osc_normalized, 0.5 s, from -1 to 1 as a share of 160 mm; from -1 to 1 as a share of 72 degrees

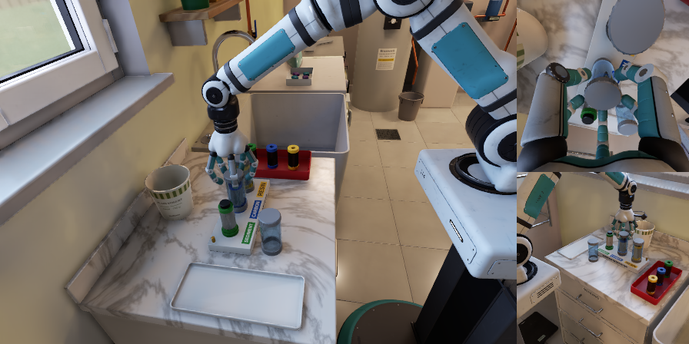R 651 -100 158, 0 0 -100, -77 63 0, 66, tips 0 -41 147, 39 -13 146, 24 33 147, -24 33 147, -39 -13 146. Base. Camera 479 557 650, 12 -80 -59, -99 -9 -8

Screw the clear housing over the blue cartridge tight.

[-0.004, -0.001, 0.002, -0.001, 0.003, 0.012, 0.23, 0.000, 0.026, 0.004, -0.022, 0.006, 0.002, -0.015, -0.016, 0.002, 0.013, -0.019, 0.000, 0.017, 0.006, 0.002, 0.000, 0.000, 0.000]
